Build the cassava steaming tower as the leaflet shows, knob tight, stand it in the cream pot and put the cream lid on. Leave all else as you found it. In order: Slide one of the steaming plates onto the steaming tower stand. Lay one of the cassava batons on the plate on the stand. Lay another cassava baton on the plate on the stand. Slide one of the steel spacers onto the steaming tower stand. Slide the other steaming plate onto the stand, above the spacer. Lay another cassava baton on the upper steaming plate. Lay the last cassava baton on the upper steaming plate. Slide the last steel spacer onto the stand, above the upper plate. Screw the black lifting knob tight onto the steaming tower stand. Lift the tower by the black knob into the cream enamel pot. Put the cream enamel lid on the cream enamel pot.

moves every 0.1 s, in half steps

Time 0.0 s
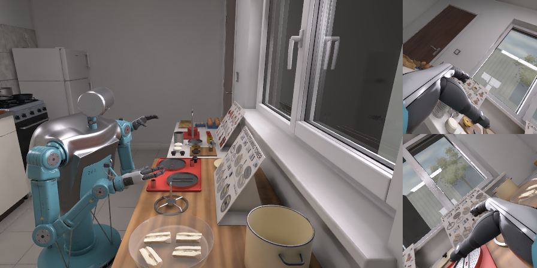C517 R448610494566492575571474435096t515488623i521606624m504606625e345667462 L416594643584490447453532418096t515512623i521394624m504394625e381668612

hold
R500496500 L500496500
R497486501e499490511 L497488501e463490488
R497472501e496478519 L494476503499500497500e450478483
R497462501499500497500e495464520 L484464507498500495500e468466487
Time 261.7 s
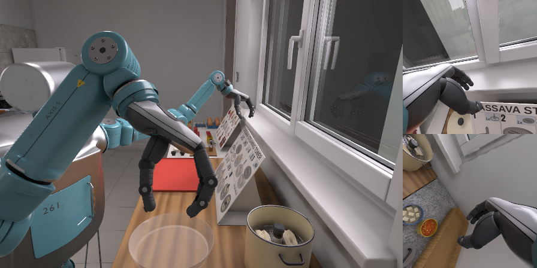C517 R491544321494588454599501488044t515517624i521577625m504576625e426550323 L552560536523591465412504452045t515483624i521423625m504423626e469564520

hold
hold
hold
hold
hold
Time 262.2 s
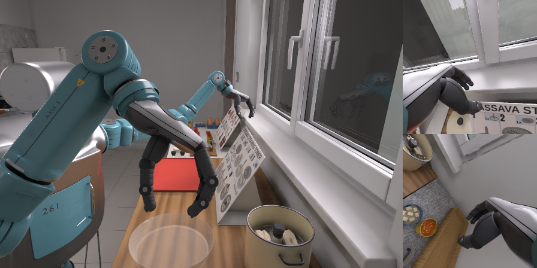C517 R491543322494588454599501489044t515517624i521577625m504576625e426550322 L552560536523591465412504452045t515483624i521423625m504423626e469564519

hold
hold
B500502502
B500507508
B500514519
B499522530
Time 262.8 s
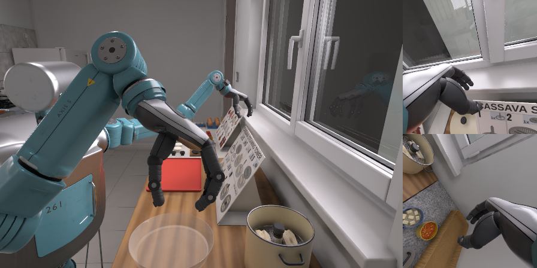C517 R495544328495588454600501491044t515517624i521577625m504576625e430550326 L550560544524591465414504450045t515483624i521423625m504423626e468564525

B499530540
B498537548
B498543556
B497548563
B497552569
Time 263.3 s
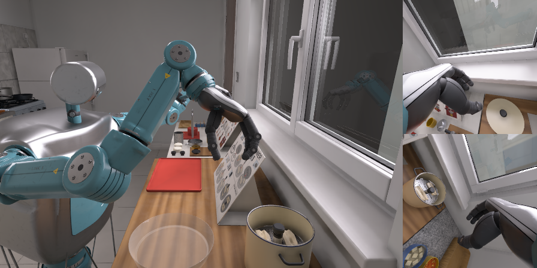C517 R516544369503588453600501508044t515517624i521577625m504576625e455550361 L534560591530591470423504436045t515483624i521423625m504423626e453564563

B496555574
B495558577
B495559579
B496559579
B496558578
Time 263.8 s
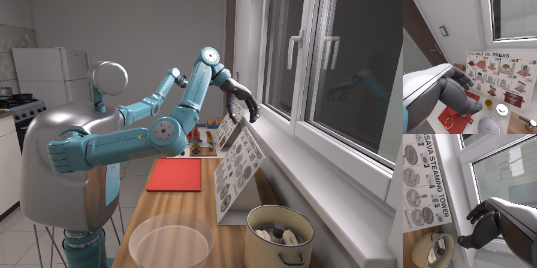C517 R535543453517588456592501539044t515517624i521577625m504576625e479550421 L482560670538591481447504415045t515483624i521423625m504423626e418564614

B496557575
B496554571
B496549566
B497544559
B498538551
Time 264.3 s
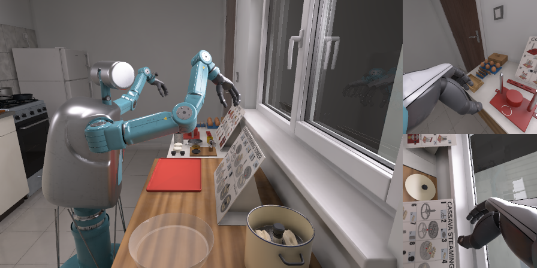C517 R530543525528588462579501561044t515517624i521577625m504576625e484550479 L422561720542590491471504404045t515483624i521423625m504423626e376564649

B499532543
B499525534
B500518523
B500510512
hold
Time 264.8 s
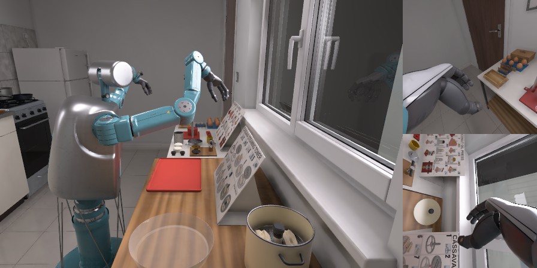C517 R522543555533588466572501570044t515517624i521577625m504576625e481550504 L393561737542590496482504402045t515483624i521423625m504423626e355564661

hold
hold
hold
hold
hold
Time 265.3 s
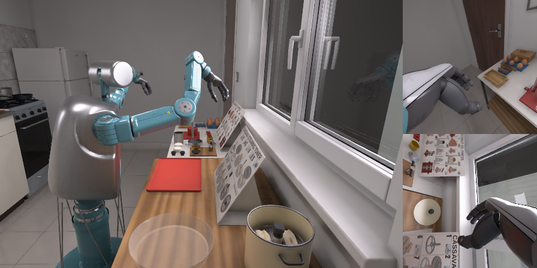C517 R522543554532588466572501570044t515517624i521577625m504576625e481550503 L394560736542591496482504402045t515483624i521423625m504423626e355564661

hold
B498497501
B493486503
B486473505
B482466506
B484469505
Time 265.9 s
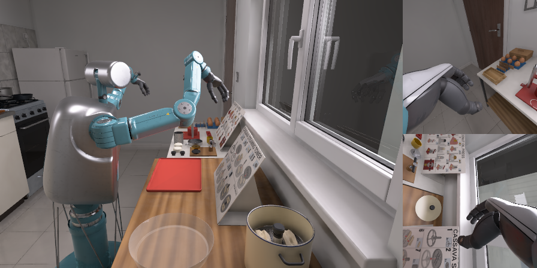C517 R521544548533588466571501571044t515517624i521577625m504576625e481550494 L391561728542591496483504402045t515483624i521423625m504423626e353564650

B490481504
hold
hold
hold
hold
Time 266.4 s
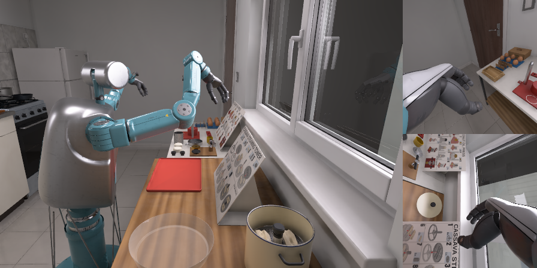C517 R521543542533588467570501571044t515517624i521577625m504576625e481550490 L389561721542591497484504401045t515483624i521423625m504423626e352564645

hold
hold
hold
hold
R500502500 L500502500
R502512501e503514502 L502512501e506512501
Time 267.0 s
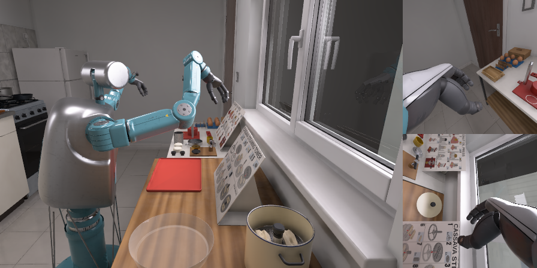C517 R521543541533588467570501571044t515517624i521577625m504576625e482550490 L389560721542591497484504401045t515483624i521423625m504423626e352564645

R505532503e511526497 L503530502e511532504
R505548503499500502500e519532488 L505548503499500502500e510548506
R503548502e522530485 L503548502e508552507
R500544500e522530485 L500544500e507552508
R498538499e521528487 L498538499e507550508
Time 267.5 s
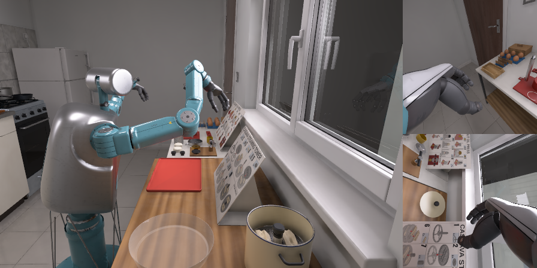C517 R522553542533588466570501571044t515517624i521577625m504576625e486558487 L390570721542591496484504401045t515483624i521423625m504423626e354576646

R498540499e520528486 L498540499e507550508
R498534499e518524489 L498534499e508546507
R495518497e513514494 L495522497e509534508
R495502497501500498500 L495504497501500498500
R497496498
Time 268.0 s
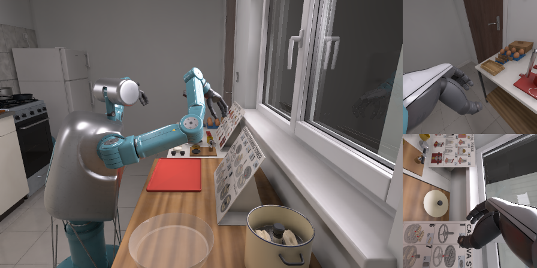C517 R521561541533588466570501571044t515517624i521577625m504576625e490563485 L389578721542591497484504401045t515483624i521423625m504423626e356586648

R498496499
hold
hold
B502503500
B506513500
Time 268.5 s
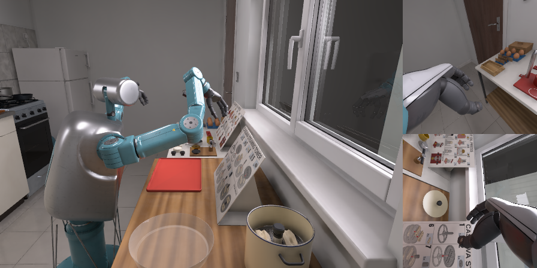C517 R521561541533588467570500571044t515517624i521577625m504576625e490563485 L389578721543590497484504401045t515483624i521423625m504423626e356586648

B512526500
B518539500
B522547500
B524549500
B523546500
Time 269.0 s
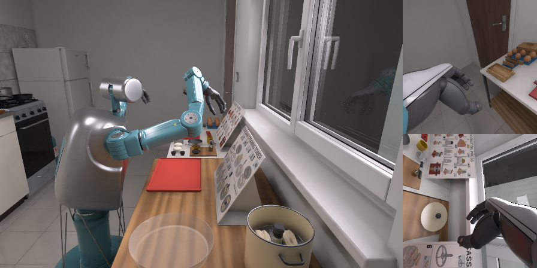C517 R520561565533588467570500571044t515517624i521577625m504576625e489563508 L388578744543590497484504401045t515483624i521423625m504423626e355586671

B519538500
B512527500
B505512500
hold
hold
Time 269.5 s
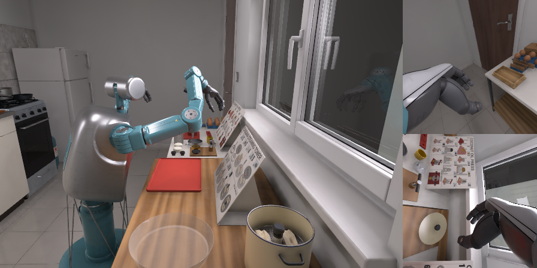C517 R519561578533588467570500571044t515517624i521577625m504576625e488563521 L387578758543590497484504401045t515483624i521423625m504423626e354586685

hold
hold
hold
hold
R510522499t500497500i500502500m500503500e505506487
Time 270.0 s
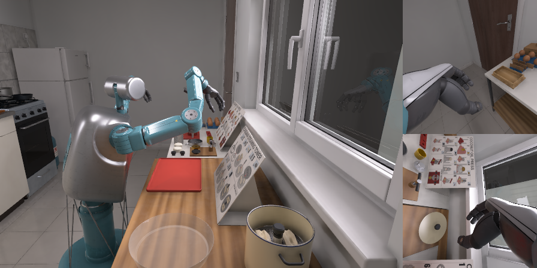C517 R520561578533588467570500571044t515517624i521577625m504576625e488563521 L388578757543590497484504401045t515483624i521423625m504423626e354586684

R521546500e510514474
R535572499500502500500e514522464
R544588500e514538467
R547598499e514552471
R548600497500502500500
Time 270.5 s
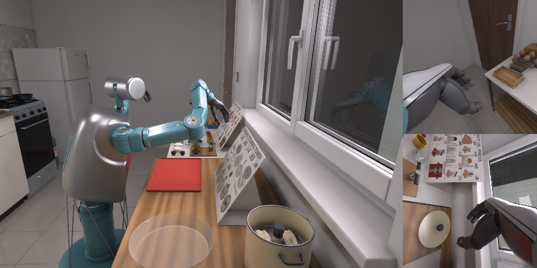C517 R527577578533588466571500571049t515515624i521579625m504579625e492571513 L387578757543590497484504401045t515483624i521423625m504423626e354586684

R548602497
R547602499500502500500
R547600499
R548600500502502501500
R547598499
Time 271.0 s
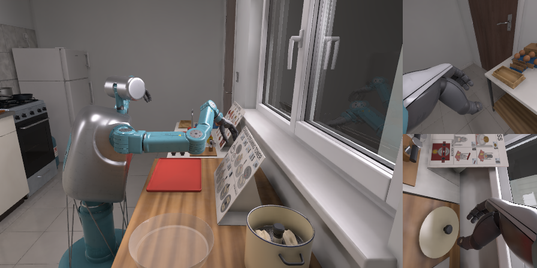C517 R541607577532588466572501569049t515515624i521579625m504579625e493586510 L388578757543590497484504401045t515483624i521423625m504423626e354586684

R542592499500502500500
R533570498
R521546500
R512524500
R507512499
